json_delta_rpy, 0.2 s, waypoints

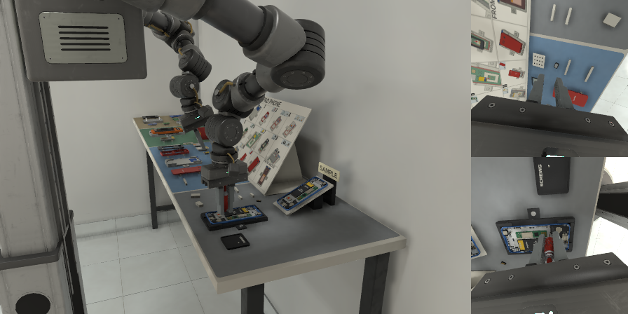R 314 29 42, 0 0 -100, -97 -23 0, 15. L 338 348 133, 35 5 -94, -94 1 -35, 22. Base. Camera 105 -773 430, 27 92 -29, 96 -28 0

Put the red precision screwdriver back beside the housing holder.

{"right": {"position": {"x": -0.6, "y": -0.5, "z": -0.4}, "rotation": {"roll": -0.5, "pitch": 0.2, "yaw": 58.5}, "grip": 0.00}, "left": {"position": {"x": 0.3, "y": -0.6, "z": 0.3}}, "base": {"forward": 0.0, "left": 0.0, "turn_left": 0.1}}
